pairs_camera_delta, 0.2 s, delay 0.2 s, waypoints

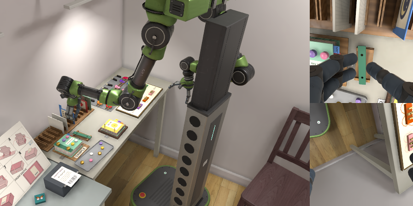R 156 -59 1878, -39 56 73, -68 -71 18, 126, tips 0 -75 146, 12 74 147, -12 74 147. L -456 79 1628, -15 88 46, 41 -37 83, 12, tips 0 15 145, 12 -14 147, -12 -14 146. Base. Camera 1179, 8 -80 -59

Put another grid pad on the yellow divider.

R: position x=+0 y=+0 z=+0 rotation rx=-0.3 ry=+0.0 rz=-0.2 index index_x=+0 index_y=+0 index_z=+0 middle middle_x=+0 middle_y=+0 middle_z=+0 | L: position x=-57 y=+1 z=-21 rotation rx=+5.0 ry=+1.7 rz=-1.7 grip=-1 thumb thumb_x=+0 thumb_y=-1 thumb_z=+0 index index_x=+0 index_y=+0 index_z=+0 middle middle_x=+0 middle_y=+0 middle_z=+0 | base forward=+0 left=+0 turn_left=+0.0
